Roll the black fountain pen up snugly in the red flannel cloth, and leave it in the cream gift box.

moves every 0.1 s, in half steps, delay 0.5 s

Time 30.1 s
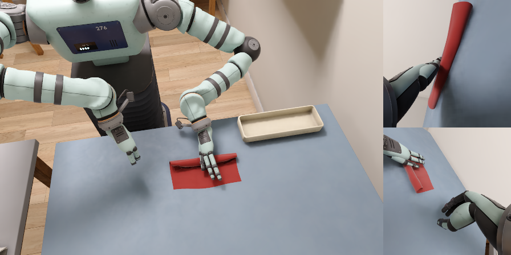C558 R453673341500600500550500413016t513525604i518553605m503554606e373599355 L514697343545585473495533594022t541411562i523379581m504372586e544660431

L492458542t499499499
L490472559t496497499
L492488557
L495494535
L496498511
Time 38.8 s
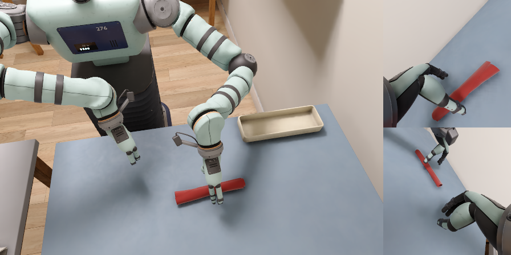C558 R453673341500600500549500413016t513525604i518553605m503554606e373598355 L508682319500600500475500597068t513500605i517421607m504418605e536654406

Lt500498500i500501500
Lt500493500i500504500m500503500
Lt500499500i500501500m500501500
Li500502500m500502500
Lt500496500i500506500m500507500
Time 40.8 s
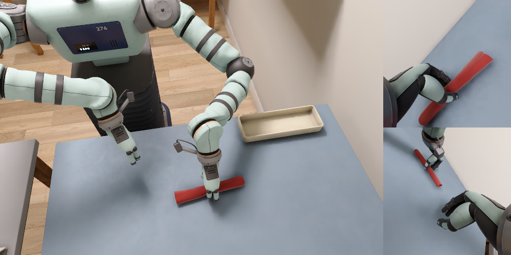C558 R453673341500600500549500413016t513525604i518553605m503554606e373598355 L507690319500600500476500597019t513479605i518447606m504447606e535657408

L515430519
L532434534
L552458553500502500500
L569482568500504500500
L576494573
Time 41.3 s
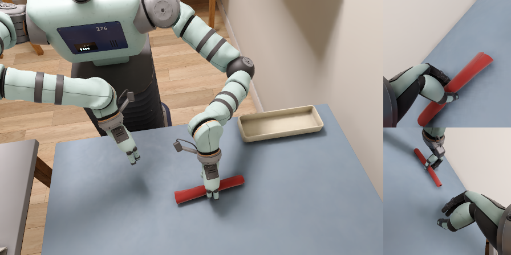C558 R453673341500600500549500413016t513525604i518553605m503554606e373598355 L507686319500600500476500597019t513480605i517448606m503447606e536654407

L575498576503504500500
L575498576
L576498573500502500500e520464589
L573498572500504500500e512466585
L574498574e505470580
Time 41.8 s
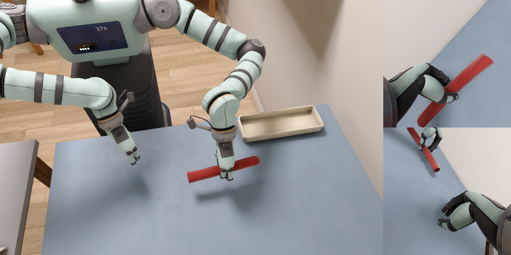C558 R453673341500600500549500413016t513525604i518553605m503554606e373598355 L521675332500600500478500598019t513480605i517448606m503447606e547645424

L575498576502502499500e498490575
L575498576502502499500e493514572
L575498576502502499500e490526564
L574500574502502499500e486534557
L568502566502502499500e486530544
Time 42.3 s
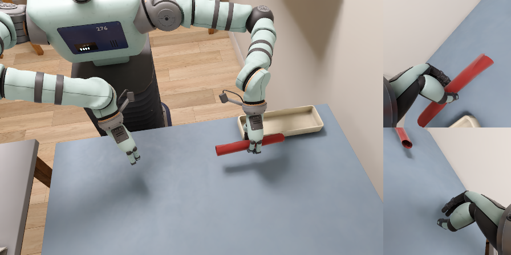C558 R453673341500600500549500413016t513525604i518553605m503554606e372598355 L542675352500600500481500598019t513480605i517448606m503447606e552634450

L555500556502502499500
L529500533
L507500512
hold
hold
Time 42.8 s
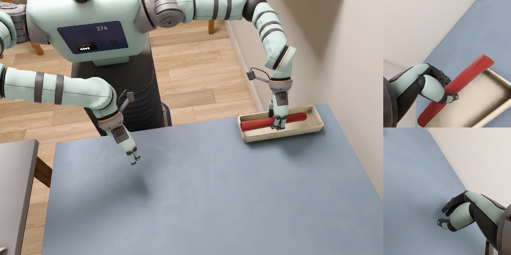C558 R453673341500600500549500413016t513525604i518553605m503554606e372598355 L563675371500600499484501599019t513480605i517448606m503447606e549641468

hold
hold
L496514501
L492534499
L493542501501502502500
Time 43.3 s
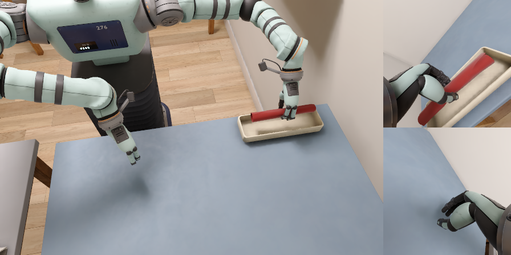C558 R453673340500600500549500413016t513525604i518553605m503554606e372598355 L569676377500600500485500599019t513480605i517448606m503447606e548642470

L496540501
L498534501
L497524502
L497510502
hold
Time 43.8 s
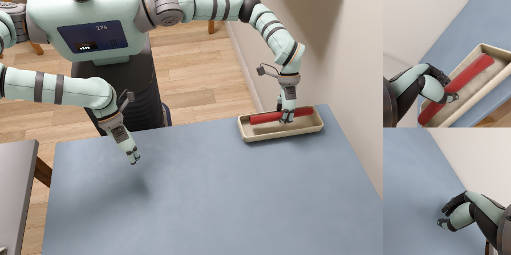C558 R453673341500600500549500413016t513525604i518553605m503554606e372598355 L568683377500600501485499599019t513480605i517448606m503447606e548645470

hold
hold
hold
Lt501483496i500509497m500505498
Lt500491498i500502499m500500499
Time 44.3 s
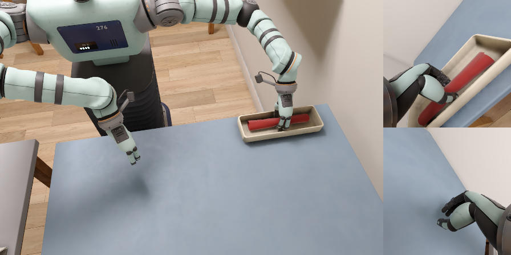C558 R453673341500600500549500413016t513525604i518553605m503554606e372598355 L568689377500600501486499599019t513480605i517448606m503447606e547648470

Lt500499499i500494499m500494499
Lt500502499i500493499m500493499
Li500494500m500494500
Lm500497500
Lt500503500i500499500
hold
L498484501t499504500
L498464501
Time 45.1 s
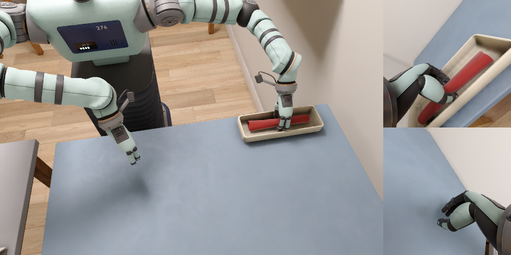C558 R453673341500600500549500413016t513525604i518553605m503554606e372598355 L568689377500600501486499599025t513480604i517442605m503441605e547648470

L497450502
L497446502t500499500
L495436504
L489422506
L477416516
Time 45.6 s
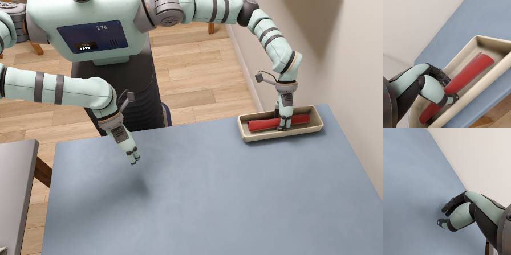C558 R453673341500600500549500413016t513525604i518553605m503554606e372598355 L568686376500600501485499599030t512482604i517440605m503440605e547646470

L460420527
L454434532
L460450527500500500500
L474468518
L488486507
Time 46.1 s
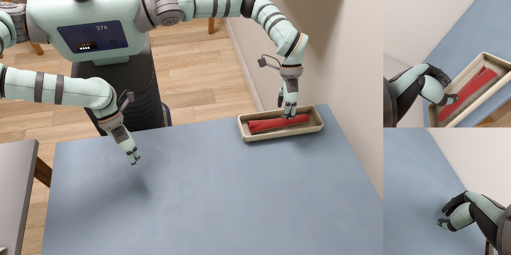C558 R453673341500600500549500413016t513525604i518553605m503554606e372598355 L566668378500600501485499599029t513482604i517440605m503439605e549637471

hold
hold
hold
hold
hold
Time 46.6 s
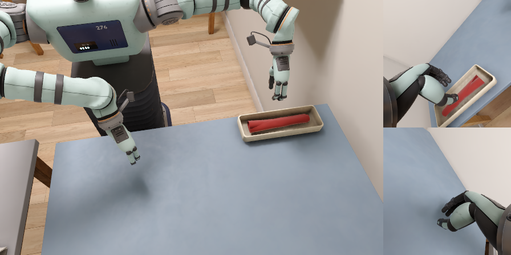C558 R453673341500600500549500413016t513525604i518553605m503554606e372598355 L558656383500600500485500599029t513481604i517440605m503439605e548634476

hold
hold
hold
hold
hold
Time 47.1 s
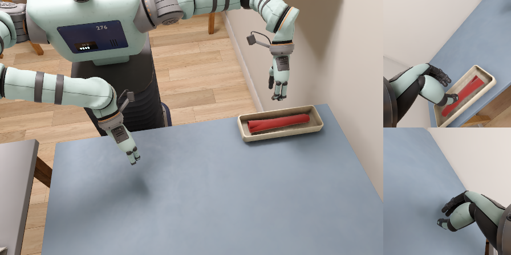C558 R453673341500600500549500413016t513525604i518553605m503554606e372598355 L558657383500600501485499599029t513481604i517440605m503439605e548634476

hold
hold
hold
hold
hold
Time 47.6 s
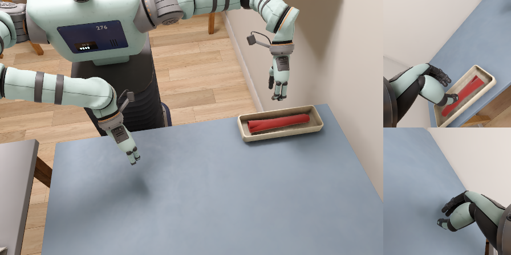C558 R453673341500600500549500413016t513525604i518553605m503554606e372598355 L558657383500600501485499599029t513481604i517440605m503439605e548634476

done
